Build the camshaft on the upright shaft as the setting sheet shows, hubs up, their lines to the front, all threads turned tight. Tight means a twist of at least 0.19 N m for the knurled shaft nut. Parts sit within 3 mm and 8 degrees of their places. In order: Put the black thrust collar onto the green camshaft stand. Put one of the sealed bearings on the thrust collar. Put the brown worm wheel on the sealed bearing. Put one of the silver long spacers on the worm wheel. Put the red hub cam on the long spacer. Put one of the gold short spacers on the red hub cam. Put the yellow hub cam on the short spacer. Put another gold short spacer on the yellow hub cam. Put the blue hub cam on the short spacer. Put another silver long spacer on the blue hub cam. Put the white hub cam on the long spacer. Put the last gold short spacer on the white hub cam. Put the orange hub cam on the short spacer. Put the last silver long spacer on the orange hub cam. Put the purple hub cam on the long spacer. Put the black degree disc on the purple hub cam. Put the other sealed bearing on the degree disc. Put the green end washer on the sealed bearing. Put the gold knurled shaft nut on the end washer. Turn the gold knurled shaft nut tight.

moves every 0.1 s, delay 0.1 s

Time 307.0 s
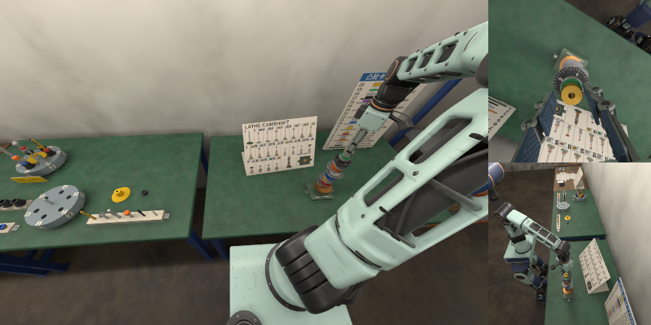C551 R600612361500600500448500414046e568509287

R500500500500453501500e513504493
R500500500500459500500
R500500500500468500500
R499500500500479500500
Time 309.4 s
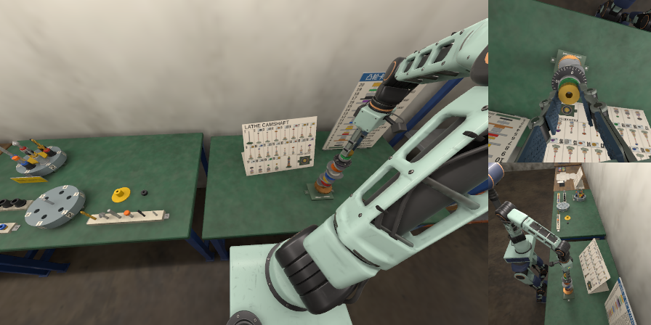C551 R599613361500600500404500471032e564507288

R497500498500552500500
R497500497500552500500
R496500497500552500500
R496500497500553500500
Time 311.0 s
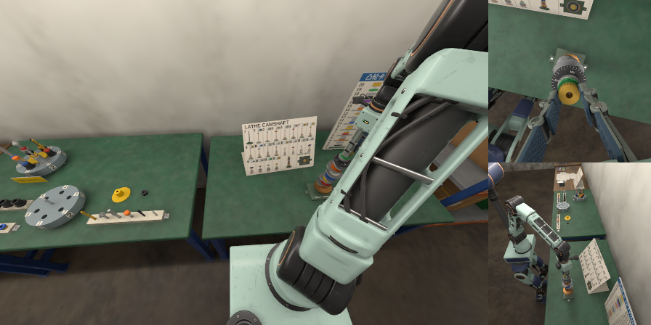C551 R599613360500600499595500530032e551506297

R495500502501551500500
R495500502501545500500
R496499503501537500500
R496499503501526500500
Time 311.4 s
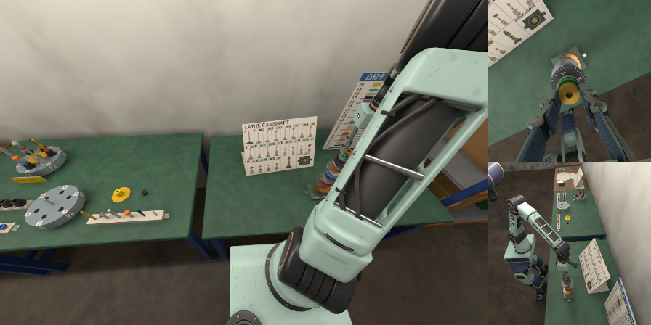C551 R599613360500600499596500473032e549506299

R497499502501516500514
R497500502501508500500
hold
R499500501
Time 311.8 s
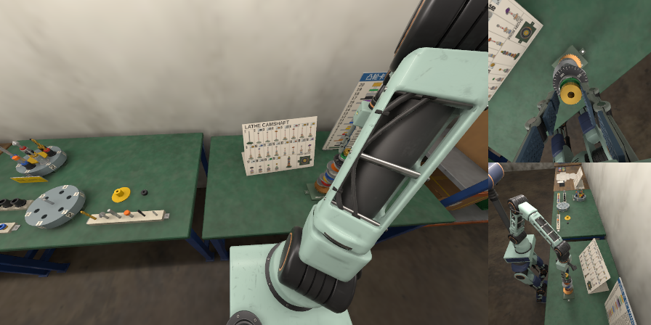C551 R599613361500600500591500459046e549506299

hold
hold
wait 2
R500500500500497500500
R500500500500484500500
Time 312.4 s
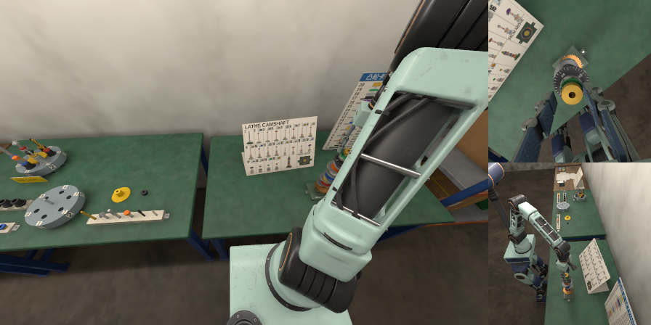C551 R598613361500600500592500460046e549506299

R500500500500468500500
R500501500499456500500
R500500500499448500500
R500500500500445500500
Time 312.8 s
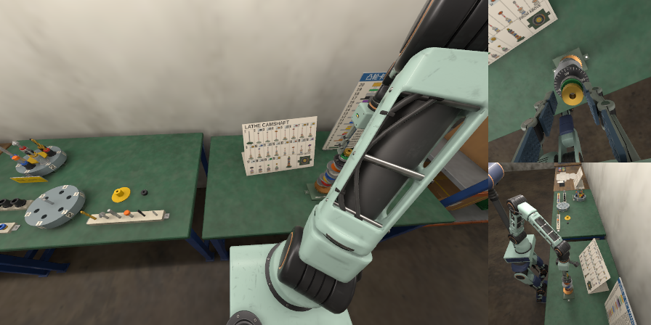C551 R598613361500600500599500510046e551506298

R501500500500445500500e509499492
R500500500500445501500
R500500500500445501500
R500500500500445500500
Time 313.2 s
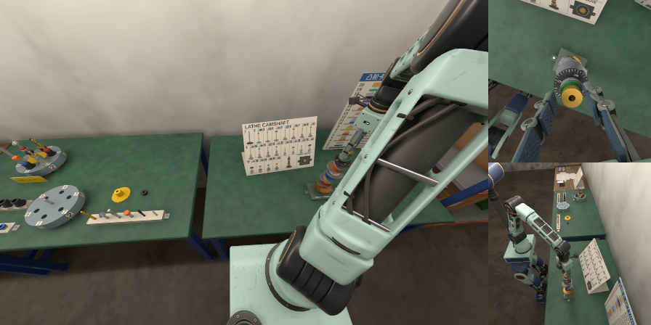C551 R598613361500600500551500586046e554506295

R500500500500446500500
R500500500500446501500
R500500500500445501500
R500500500500445500500
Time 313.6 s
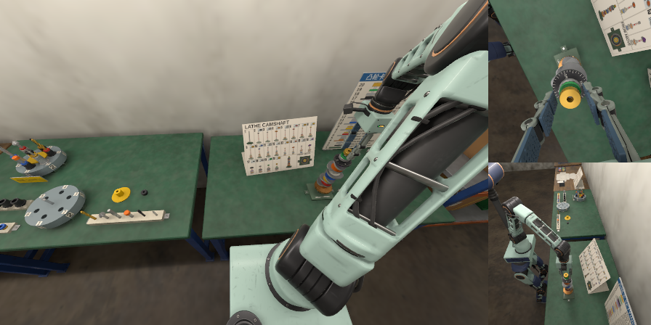C551 R598613361499600500471500596046e557506293

R500500500500445500500
R500500500500445500500e510501494
R500500500500445500500
R500500500500446500500
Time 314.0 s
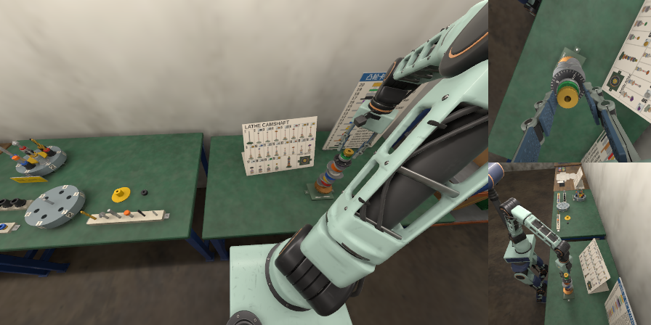C551 R599613361500600500410500543046e560506291

R500500500499446500500
R500500500499445500500
R500500500500445500500
R500500500500445500500e512503492
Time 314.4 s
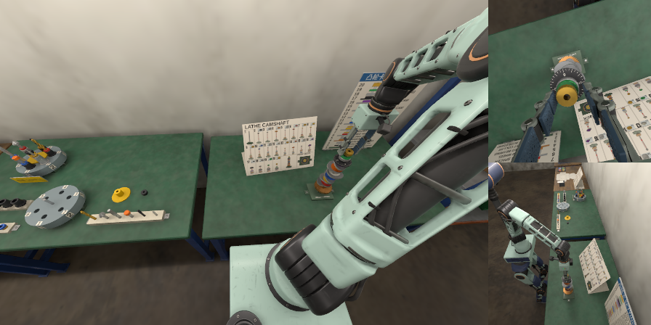C551 R598613361500600500404500473046e564507289

R500500500500445500500
R501500500500446500500
R500500500500447500500
R500500500500452500500
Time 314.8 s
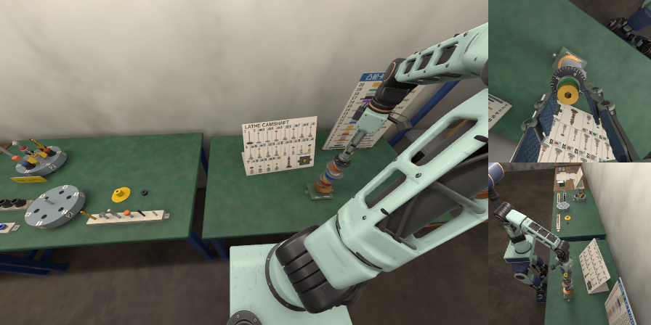C551 R599613361500600500455500411046e568508286

R500500500500461500500
R500500500500472500500
R500500500500482500500
R500500500500491500500
